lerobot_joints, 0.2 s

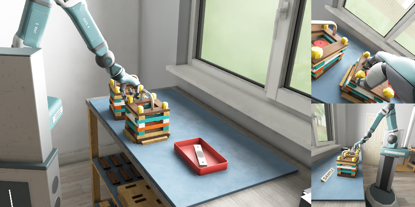R joints 57 12 140 -10 13, 314 -348 174, 13 4 -99, 39 -92 1, 10, tips 14 29 124, 17 64 125, 6 43 69. Torso joints 663. Base. Camera -1036 -507 714, 92 3 -38, 4 -100 3
{"j1.pos": 56.9, "j2.pos": 11.9, "j3.pos": 139.8, "j4.pos": -10.2, "j5.pos": 12.8, "grip.pos": 10, "thumb_x.pos": 13.9, "thumb_y.pos": 28.7, "thumb_z.pos": 123.8, "index_x.pos": 16.6, "index_y.pos": 64.5, "index_z.pos": 124.5, "middle_x.pos": 6.2, "middle_y.pos": 43.1, "middle_z.pos": 69.0, "t1.pos": 662.6, "forward.pos": 0.0, "left.pos": 0.0, "turn_left.pos": 0.0}

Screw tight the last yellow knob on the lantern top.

{"j1.pos": 57.9, "j2.pos": 11.8, "j3.pos": 142.3, "j4.pos": -15.0, "j5.pos": 26.9, "grip.pos": 11, "thumb_x.pos": 15.4, "thumb_y.pos": 27.3, "thumb_z.pos": 123.8, "index_x.pos": 16.5, "index_y.pos": 66.6, "index_z.pos": 124.6, "middle_x.pos": 6.1, "middle_y.pos": 43.1, "middle_z.pos": 71.0, "t1.pos": 662.9, "forward.pos": 0.0, "left.pos": 0.0, "turn_left.pos": 0.0}
